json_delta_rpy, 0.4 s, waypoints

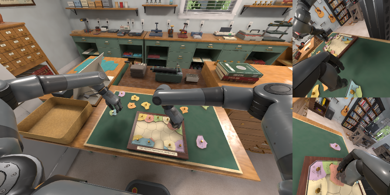R 461 -103 908, 0 1 -100, -62 -78 -1, 2, tips 17 36 123, 24 56 125, 6 52 124, -14 42 56. L 513 289 904, 0 0 -100, 23 97 0, 27, tips 17 -25 124, 26 -69 125, 6 -69 125, -13 -40 67. Base. Camera 130 14 1439, 70 11 -71, 15 -99 0

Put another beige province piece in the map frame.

{"right": {"position": {"x": -6.6, "y": 19.3, "z": -25.5}, "rotation": {"roll": -0.3, "pitch": 0.1, "yaw": 11.9}, "grip": 0.00, "thumb": {"thumb_x": 0.7, "thumb_y": 9.8, "thumb_z": -3.2}, "index": {"index_x": -1.0, "index_y": -6.6, "index_z": -1.9}, "middle": {"middle_x": 0.0, "middle_y": -3.3, "middle_z": -2.1}, "ring": {"ring_x": 0.1, "ring_y": 0.0, "ring_z": -0.1}}, "left": {"position": {"x": 15.7, "y": 35.4, "z": -23.8}, "rotation": {"roll": 0.3, "pitch": -0.2, "yaw": 13.0}, "grip": 0.29, "thumb": {"thumb_x": 0.1, "thumb_y": -0.1, "thumb_z": 0.0}, "index": {"index_x": 0.3, "index_y": 0.2, "index_z": 0.0}, "middle": {"middle_x": 0.0, "middle_y": -0.7, "middle_z": 0.0}, "ring": {"ring_x": 0.0, "ring_y": 0.0, "ring_z": 0.1}}}
